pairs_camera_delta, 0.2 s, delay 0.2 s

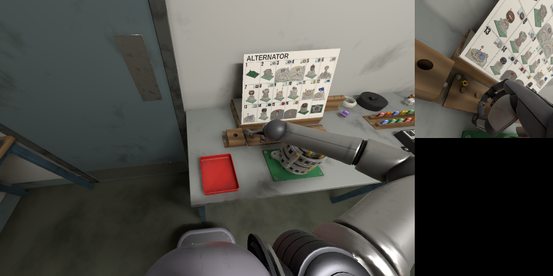R 249 1 682, 1 59 81, 38 -75 54, 4, tips 15 27 90, 16 48 92, 5 38 53, -9 35 48. Base. Head -6 54. Camera 611, 0 -58 -81

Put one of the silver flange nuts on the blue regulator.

position x=+32 y=-28 z=-92 rotation rx=-0.1 ry=-20.3 rz=-28.0 grip=-4 thumb thumb_x=+0 thumb_y=+7 thumb_z=-3 index index_x=+1 index_y=-7 index_z=-3 middle middle_x=+0 middle_y=+0 middle_z=+0 ring ring_x=+0 ring_y=+1 ring_z=-1 | base forward=+0 left=+0 turn_left=+0.0
